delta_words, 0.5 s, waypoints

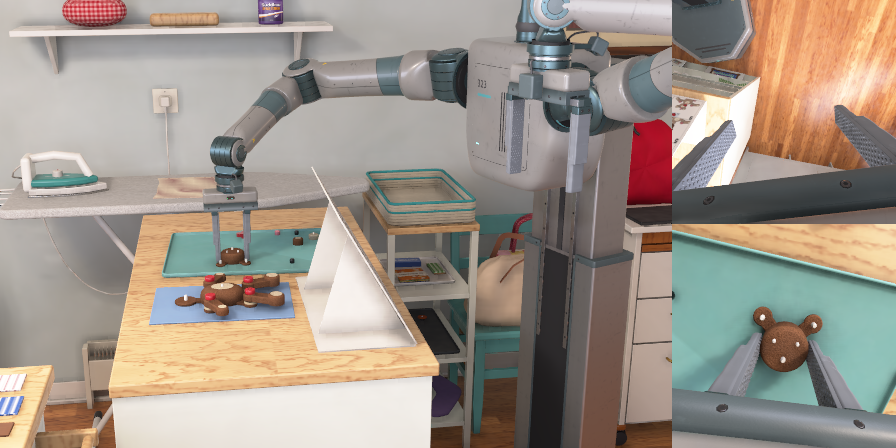R -257 718 2136, 0 100 0, -99 0 -16, 57. L 320 338 1391, 0 100 0, 48 0 -87, 128. Base. Camera 736, 0 29 96, 100 1 0

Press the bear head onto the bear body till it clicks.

R left 5 up 25 near 20 cw 7 close 4 L up 1 B500500500
